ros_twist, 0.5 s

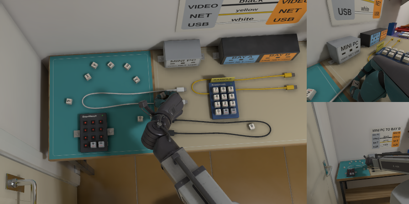R 691 43 13, 60 10 -79, 16 -99 0, 0, tips 17 33 121, 16 62 122, 6 33 80, -8 29 72, -17 31 63. Base. Camera 322 224 1340, 26 -10 -96, -34 -94 1

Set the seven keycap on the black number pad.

twist: {linear: {x: 0.000, y: 0.001, z: 0.015}, angular: {x: 0.00, y: 0.00, z: 0.00}}
gripper: {position: 0.000}
thumb: {thumb_x: 0.002, thumb_y: 0.002, thumb_z: -0.001}
index: {index_x: 0.001, index_y: -0.003, index_z: 0.000}
middle: {middle_x: 0.000, middle_y: -0.001, middle_z: -0.010}
ring: {ring_x: 0.001, ring_y: -0.001, ring_z: -0.012}
little: {little_x: -0.001, little_y: 0.000, little_z: -0.006}
cmd_vel: {linear: {x: 0.000, y: 0.000}, angular: {z: 0.000}}
